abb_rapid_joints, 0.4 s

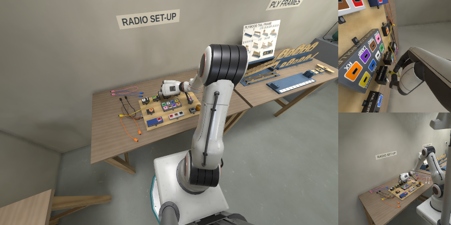R joints 19 27 116 -74 -66 4, 678 4 67, 74 10 -66, -4 99 11, 0, tips 24 53 156, 26 78 155, 9 64 88, -15 61 78, -32 60 71. Torso joints 508. Base. Camera 12 138 715, 57 -14 -81, -25 -97 0
MoveAbsJ [19.3,26.7,116.4,-73.7,-65.8,3.7], vmax, fine, tool0;
g_MoveTo 0.0;
Set_thumb [23.6,52.5,155.7];
Set_index [26.2,77.9,155.5];
Set_middle [9.2,64.0,87.6];
Set_ring [-14.8,61.4,78.5];
Set_little [-31.9,59.8,71.3];
Set_torso [507.7];
Set_base [0.0,0.0,0.0];

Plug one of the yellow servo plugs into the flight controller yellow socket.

MoveAbsJ [16.7,23.6,125.6,-58.6,-60.2,-26.7], vmax, fine, tool0;
Set_thumb [26.0,68.0,146.2];
Set_index [27.7,67.9,151.0];
Set_middle [9.2,64.0,88.8];
Set_ring [-15.1,61.6,78.3];
Set_little [-31.3,59.5,71.7];
